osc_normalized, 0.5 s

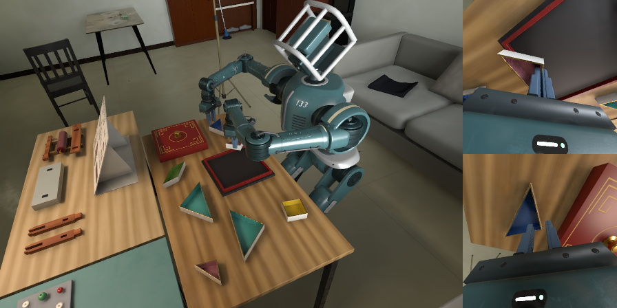R 350 -409 78, 0 1 -100, 86 51 1, 24. L 322 -149 78, 0 -1 -100, 67 74 -1, 2. Base. Camera 674 811 858, -25 -73 -63, -92 38 -8

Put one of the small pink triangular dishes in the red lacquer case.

[0.000, 0.000, 0.000, 0.000, 0.000, 0.000, 0.57, -0.001, 0.000, -0.160, 0.000, 0.000, 0.000, 1.00, 0.000, 0.000, 0.000]
